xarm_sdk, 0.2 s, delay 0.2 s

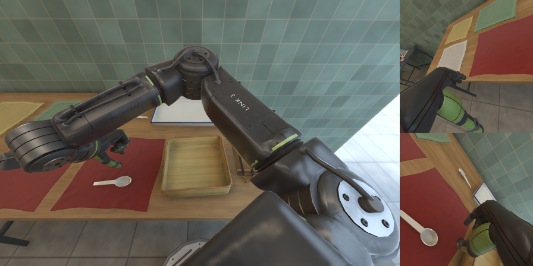R 439 4 125, -5 -18 -98, 91 -41 3, 18, tips 15 24 124, 15 70 125, 7 43 74, -10 40 66, -22 39 60. L 507 497 159, 0 1 -100, -100 -1 0, 96, tips 15 12 123, 21 -106 124, 4 -106 125, -13 -107 122, -28 -104 102. Base. Head -36 46. Camera 88 -44 497, 57 -41 -72, -58 -81 0
right.set_servo_cartesian([439.0, 4.5, 125.5, 178.4, 10.6, 65.5])
right.set_gripper_position(156)
right.move_thumb(14.9, 24.0, 123.8)
right.move_index(15.1, 69.8, 125.4)
right.move_middle(6.6, 43.4, 74.0)
right.move_ring(-9.8, 40.2, 66.1)
right.move_little(-21.7, 38.7, 59.9)
left.set_servo_cartesian([507.1, 496.7, 159.4, 179.8, 0.8, -89.5])
left.set_gripper_position(850)
left.move_thumb(15.0, 12.0, 123.1)
left.move_index(21.1, -105.6, 124.2)
left.move_middle(3.9, -106.2, 125.3)
left.move_ring(-12.6, -106.9, 121.5)
left.move_little(-28.2, -104.4, 102.2)
base.move(0.0, 0.0, 0.0)
head.move(-35.5, 45.8)

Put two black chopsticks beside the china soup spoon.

right.set_servo_cartesian([410.7, -68.0, 137.2, 178.8, 7.2, 80.2])
right.set_gripper_position(154)
right.move_thumb(15.1, 23.4, 123.9)
right.move_index(14.7, 69.8, 125.3)
right.move_middle(6.6, 43.5, 74.2)
right.move_ring(-9.8, 40.4, 66.1)
right.move_little(-21.6, 38.7, 59.9)
left.set_servo_cartesian([506.9, 496.9, 159.5, 179.8, 0.8, -89.5])
base.move(0.0, 0.2, 0.0)
